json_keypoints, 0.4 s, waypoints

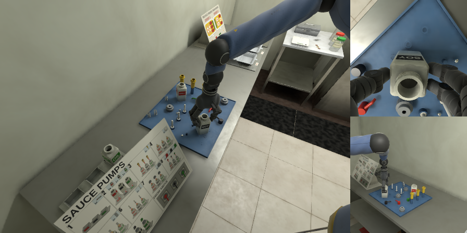R 640 -389 97, 1 -1 -100, 70 72 0, 57, tips 0 -40 176, 15 39 178, -15 39 178. Base. Camera 479 161 729, 35 -58 -74, -85 -52 1
{"arm": {"points": [639.8, -388.0, 216.6, 613.7, -416.5, 96.7, 667.1, -361.4, 96.5], "thumb": [0.0, -40.2, 176.4], "index": [15.2, 38.9, 178.2], "middle": [-15.2, 39.3, 178.1]}, "base": [0.0, 0.0, 0.000]}

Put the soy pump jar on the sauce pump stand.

{"arm": {"points": [639.7, -387.9, 216.7, 620.9, -409.0, 96.7, 659.8, -368.9, 96.6], "thumb": [0.0, -17.8, 170.9], "index": [15.2, 21.1, 174.4], "middle": [-15.2, 21.5, 174.3]}}
